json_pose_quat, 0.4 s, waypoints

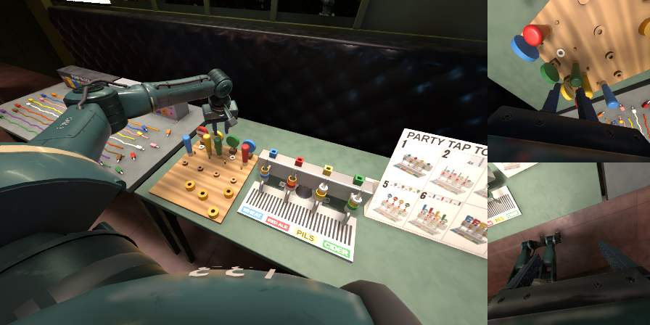R 309 -368 384, 0 0 -100, 0 -100 0, 110. L 567 431 151, 17 19 -97, -74 67 0, 31. Base. Head 32 45. Camera 98 43 586, 60 37 -71, 52 -85 0
{"right": {"position": [0.309, -0.368, 0.384], "rotation": [0.000, 1.000, 0.000, 0.000], "gripper": 0.110}, "left": {"position": [0.567, 0.431, 0.151], "rotation": [0.119, -0.403, 0.906, 0.054], "gripper": 0.031}, "base": [0.000, 0.000, 0.000], "head": [0.551, 0.786]}

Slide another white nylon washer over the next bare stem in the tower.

{"left": {"position": [0.575, 0.412, 0.152], "rotation": [0.264, -0.224, 0.936, 0.065]}, "head": [0.550, 0.786]}
